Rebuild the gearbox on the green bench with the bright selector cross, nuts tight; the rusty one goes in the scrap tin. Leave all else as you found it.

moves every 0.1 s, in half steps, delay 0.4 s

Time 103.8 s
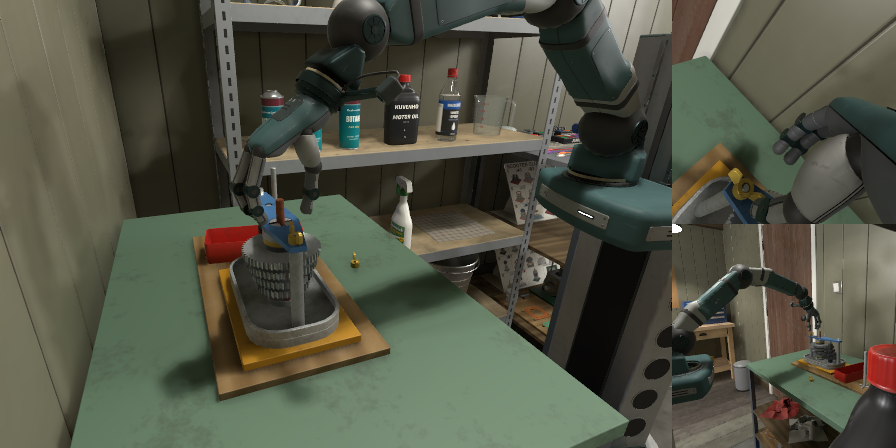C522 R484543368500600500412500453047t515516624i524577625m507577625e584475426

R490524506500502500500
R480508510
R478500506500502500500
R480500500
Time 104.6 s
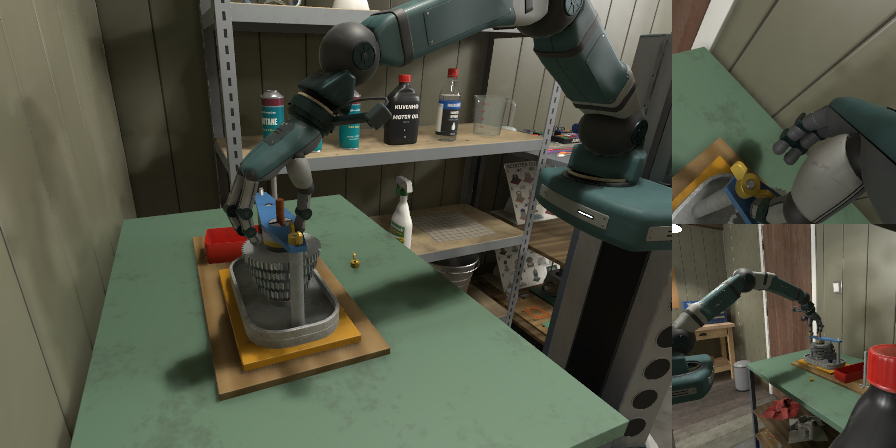C522 R481550368501600500412501453047t515515624i524577625m507577625e581479425

R494500476500498502500t500506500
R500500472500496502500t502507500
R510500470500496500500
R522500472500496500500t506505500
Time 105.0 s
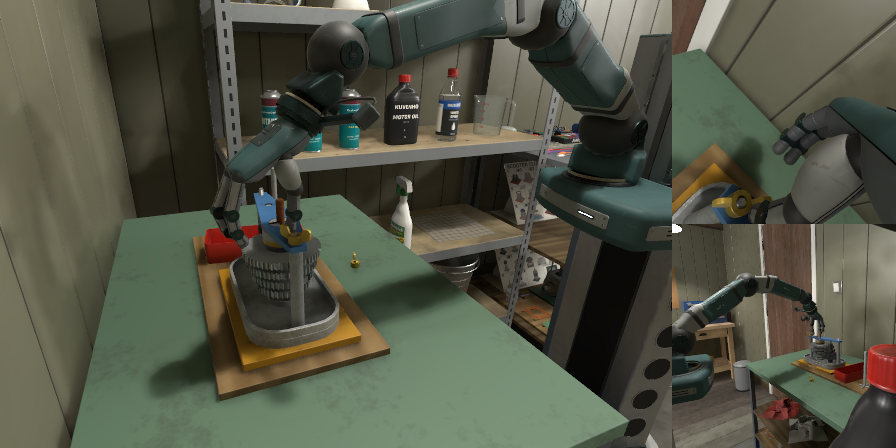C522 R478550366501600500412501453050t514512624i524577625m507577625e579483424

R536500482500496500500t510503500
R544500498t508500500
R538502520t508497501
R524500538500504500500t505494501
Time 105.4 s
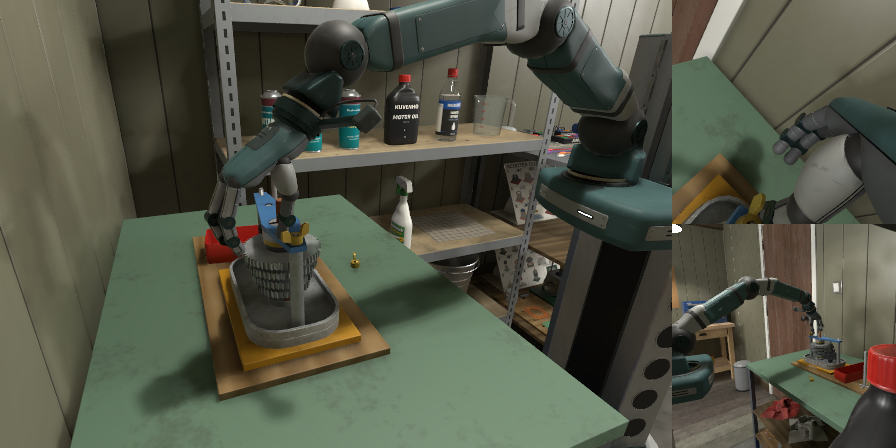C522 R478550361500600500413500451044t509519624i524577625m507577625e578486421

R500500548500506500500t502493501
R478500542500508500500t499494500
R460500524500506500500t496495500
R454500504500504500500t494496500
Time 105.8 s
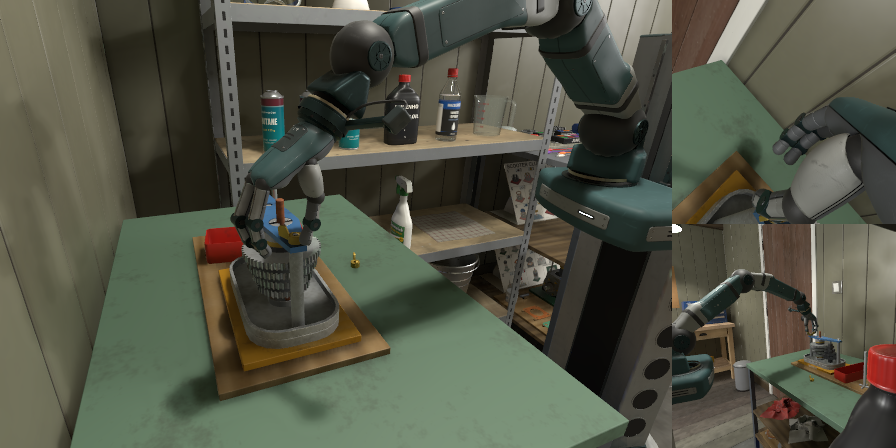C522 R486550361500600500414500449040t519522624i524577625m507577625e583479422

R462500482500500500500t493499500
R474500462500496500500t494503500
R496500454500494502500t496506500
R518500454500492502500t500508500
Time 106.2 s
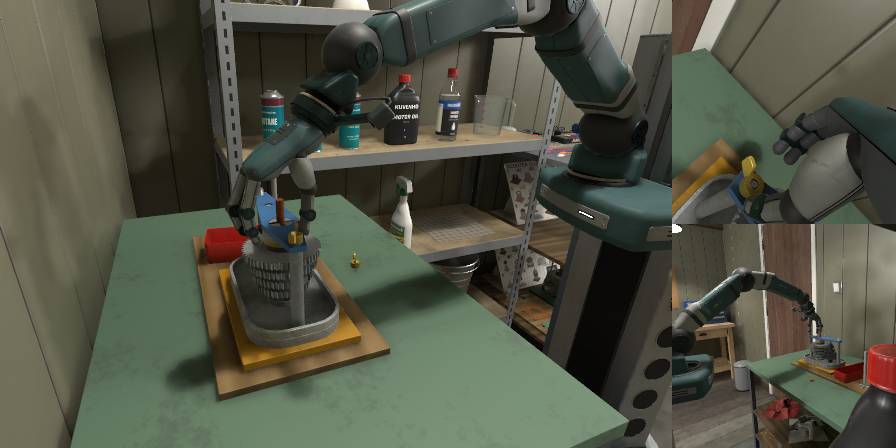C522 R481550368500600500411500454049t521513624i524577625m507577625e582478425

R538498470500494500500t505507500
R550498490500496500500t511504501
R546500514500500500500t511497501
R532502536500504500500t510493502
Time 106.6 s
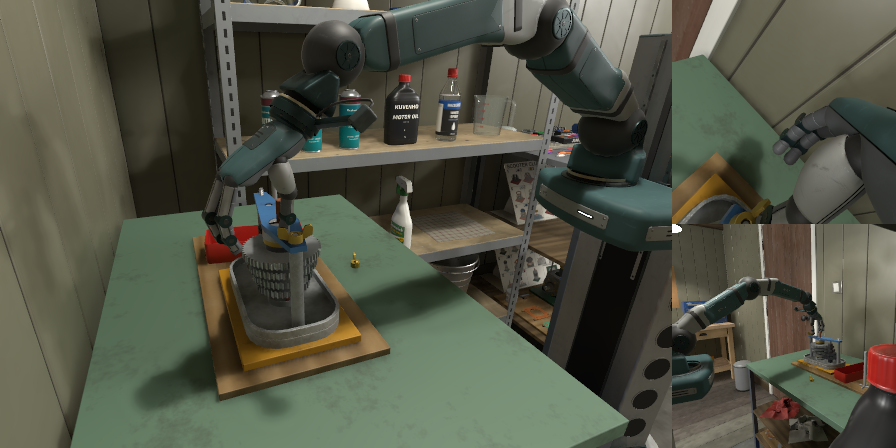C522 R477550361500600500413500451049t506513624i524577625m507577625e577487422

R504502548500508500500t506492501
R482500546500508500500t502493501
R464500528500506500500t499494500
R456500510500504500500t496495500
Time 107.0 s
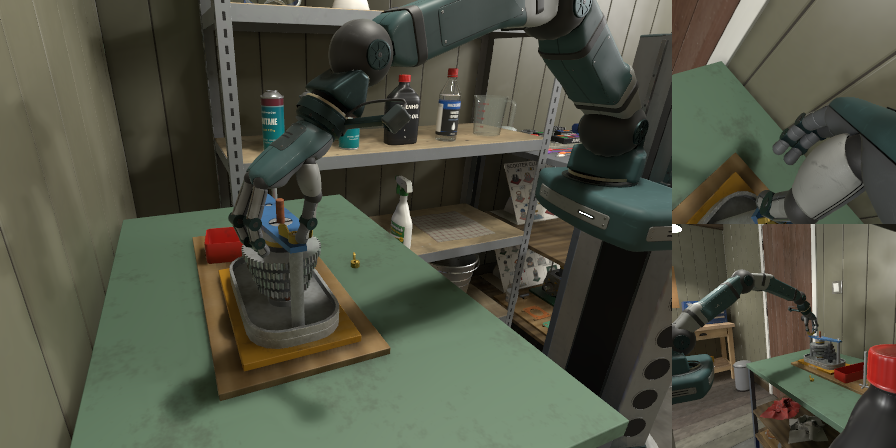C522 R486550361500600500414500449040t516523624i524577625m507577625e582479422

R460500484t494498500
R470500466500498500500t493502500
R494498456500494500500t495506500
R514498456500492502500t499509500
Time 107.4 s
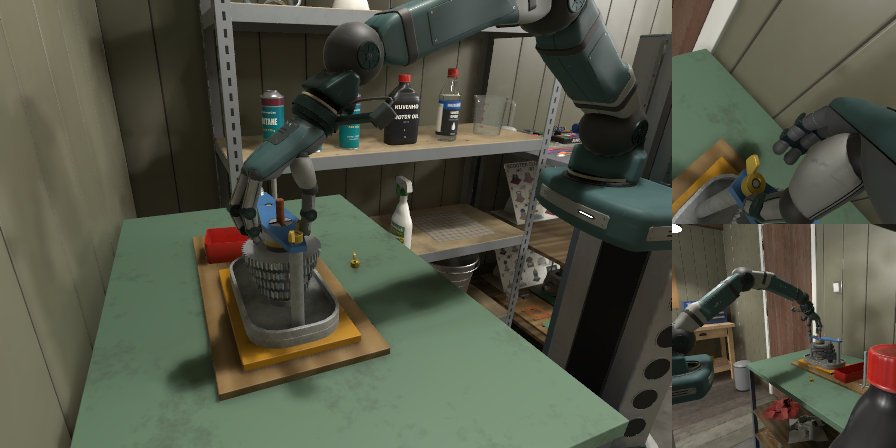C522 R481550368500600500412500453049t522513625i524577625m507577625e582478425

R516498470t505508500
Rt511506500
R506500492t514503501
Rt511501500
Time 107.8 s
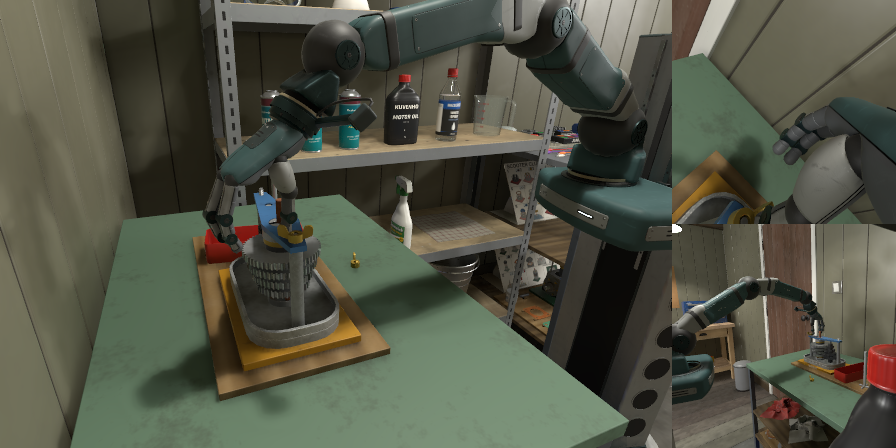C522 R477550362500600500413501451051t507512624i524577625m507577625e577486422

R504500498t509500500
R518500498500500500500t507498500
R536500498500498500500t505496501
R540500510t503495501
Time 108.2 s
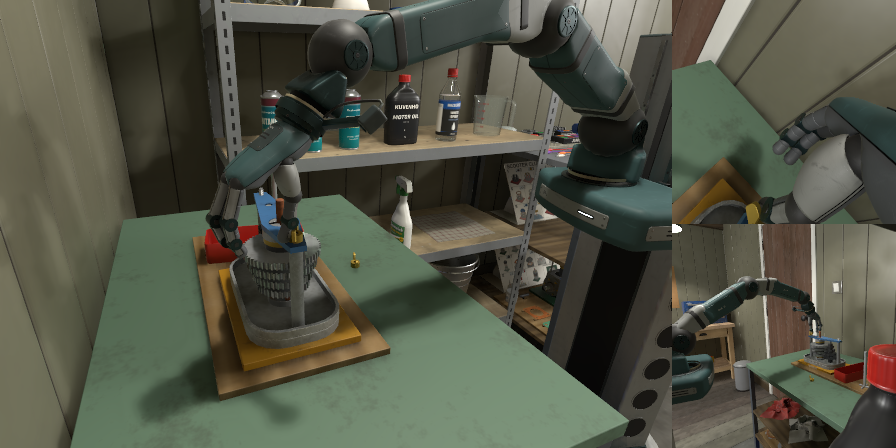C522 R479550359500600500414500450043t513520624i524577625m507577625e578486421

R532500530500502500500t500494501
R512500544500506500500
R490498544500506500500t496495500
R468498530500506500500t495496500
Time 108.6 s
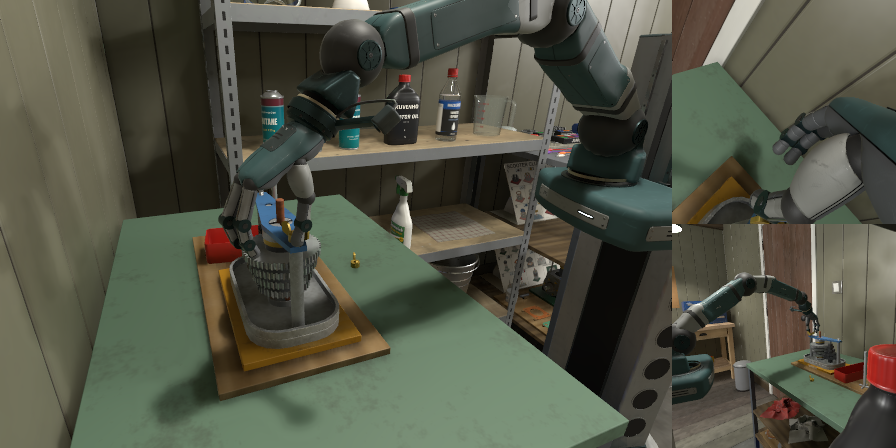C522 R484550359500600500414500449042t521520624i524577625m507577625e581482421

R456500516500504498500t494497500
R458500492t493499500
R466500470500498500500t493502499
R486500456500494502500t495505499
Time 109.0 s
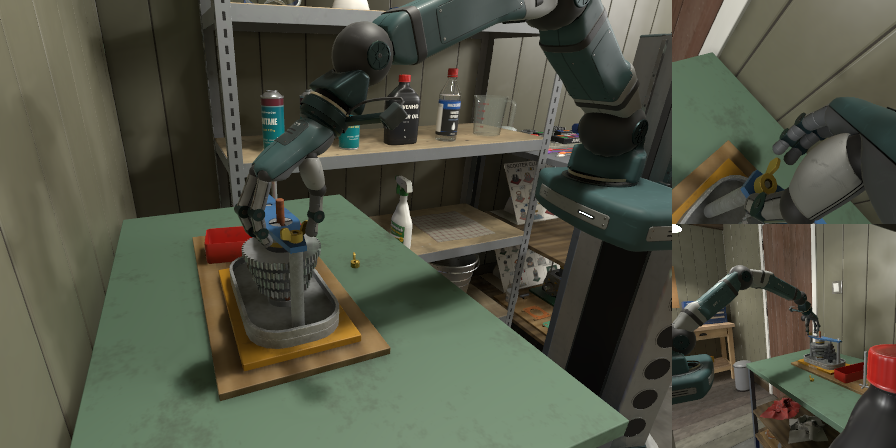C522 R484550367500600500412499452047t521515625i524577625m507577625e584476425

R508500452500492502500t498508499
R530498464500494500500t503508500
R546500480500496500500t508506501
R550500502t511501502
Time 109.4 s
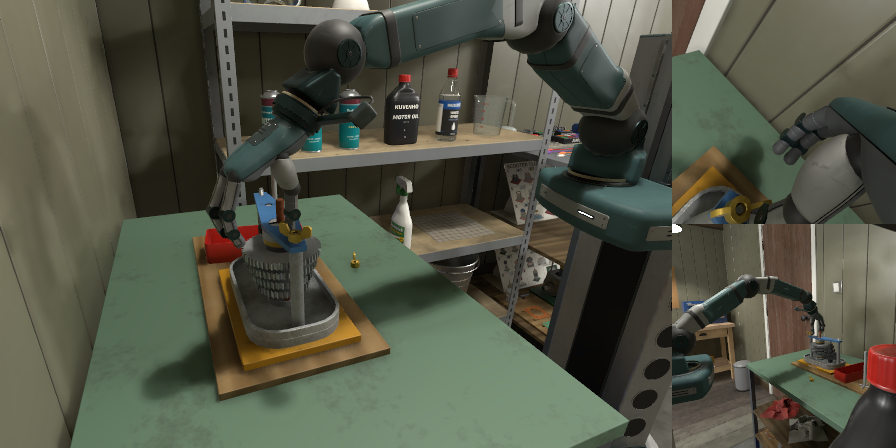C522 R476550364500600500412500453053t512509624i524577625m507577625e578485423

R542502528t511495502
R518500546500506500500t507493501
R492500550500508500500t504493500
R470500536500508500500t500494500
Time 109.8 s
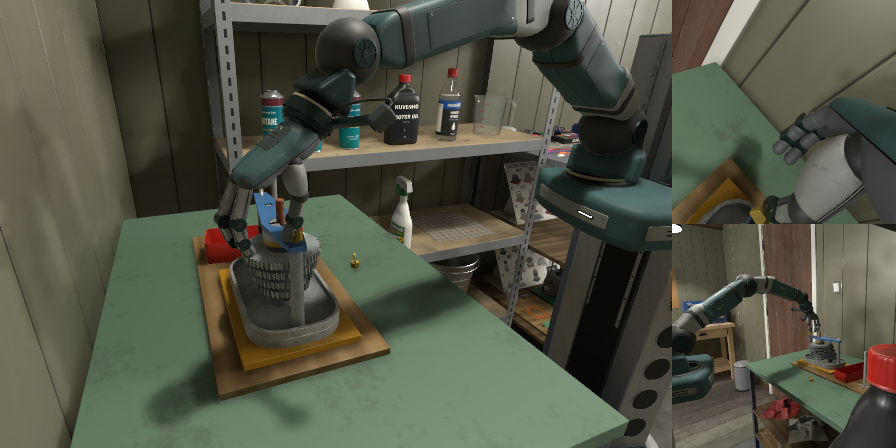C522 R483549359500600500414500449038t509524623i524577625m507577625e580483421

R458500520500506500500t498495500
R456500496t495497500
R462500474500498500500t494500500
R484500458500496500500t495502500
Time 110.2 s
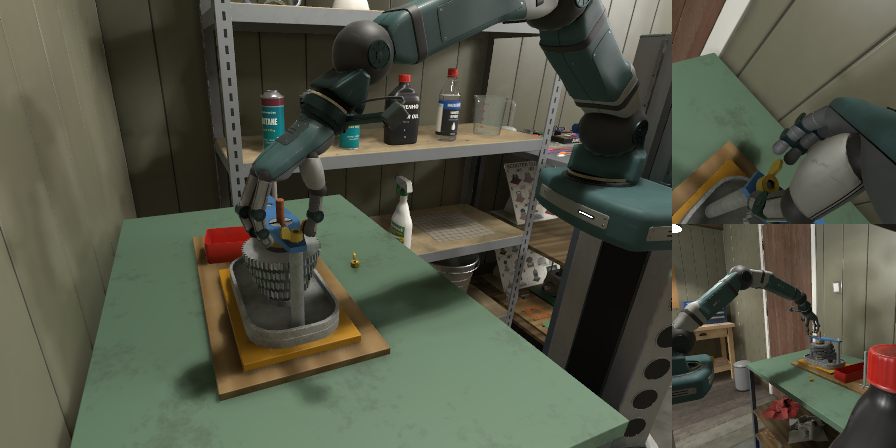C522 R485549367500600500412500452044t521518624i524577625m507577625e584476425

R508500454500494500500t498503500
R528498464500492500500
R542500480
R544498502
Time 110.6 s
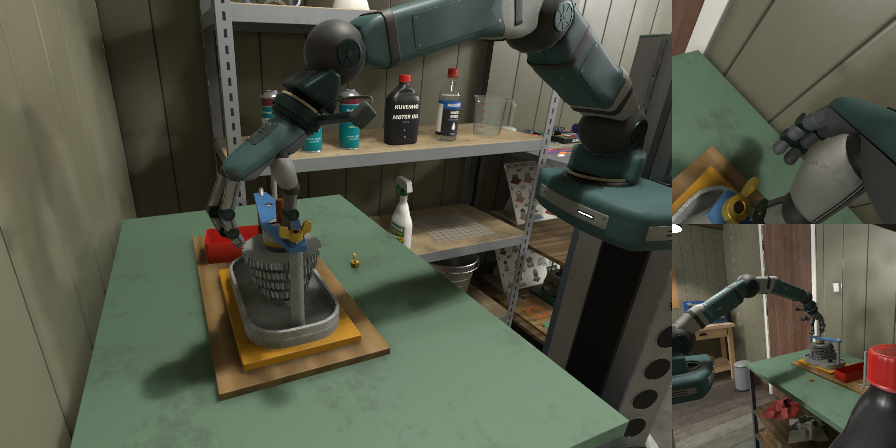C522 R476550365500600500412500453049t516513624i524577625m507577625e578484424

R538498524
R518500540500504500500
R498500546500506500500
R480500536500506500500
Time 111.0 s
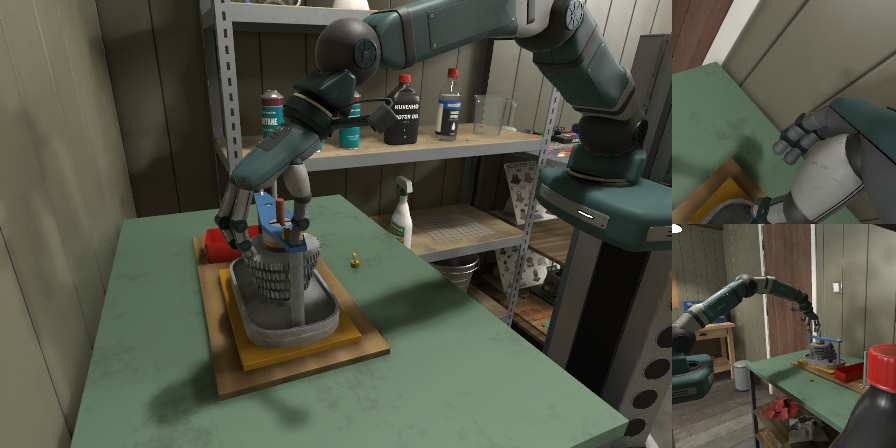C522 R483550359500600500414500449046t515516624i524577625m507577625e580484421

R472500522500504500500
R474500510
R484500502500502500500
R508500500500500500500
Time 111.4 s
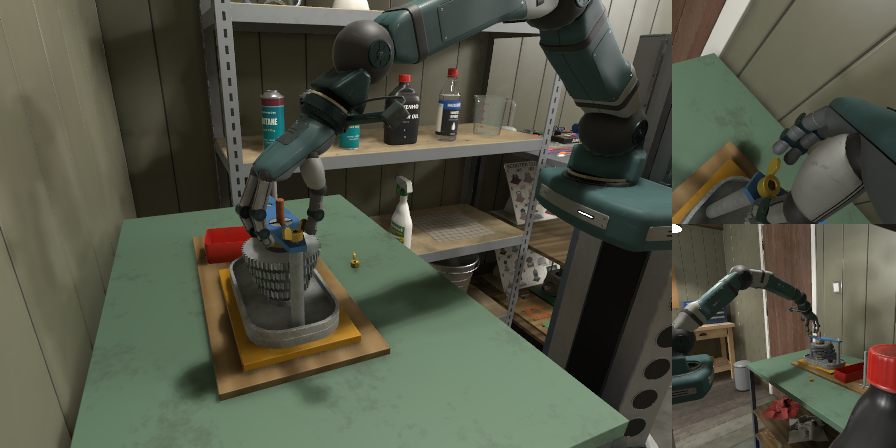C522 R485549367500600500412500452046t515516624i524577625m507577625e584476425

R530500500500498500500
R536500496500496500500
R532500490500496500500
R518500492
